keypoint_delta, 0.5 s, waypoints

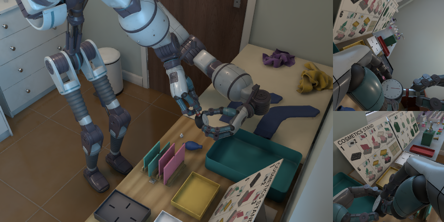R 110 792 952, 55 84 -4, -25 12 -96, 10, tips 21 43 154, 34 68 156, 9 79 155. L 157 857 936, -100 1 7, 7 -26 96, 47, tips 21 -23 153, 30 -93 155, 6 -89 154. Camera 1769, 0 65 76, 100 0 0

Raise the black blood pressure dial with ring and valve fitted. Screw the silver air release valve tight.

R490509509525477452509494503t502515495i497492496m499491497 L500500499498504486501496515t505462489i500526494m501511497
